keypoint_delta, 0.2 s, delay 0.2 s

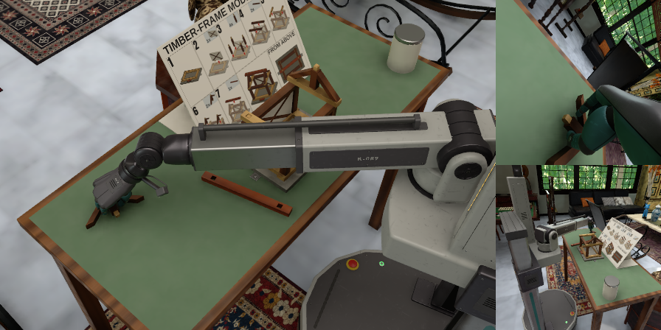R -341 1164 802, -18 95 25, -82 0 -57, 14, tips 15 26 122, 15 73 123, 6 36 87, -8 32 78, -18 32 70. Base. Camera 1188, 0 78 63, 100 0 0

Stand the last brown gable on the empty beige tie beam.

R501510499489500493510500508t500509500i501490499m500500500r500500499l500500500 B500500500
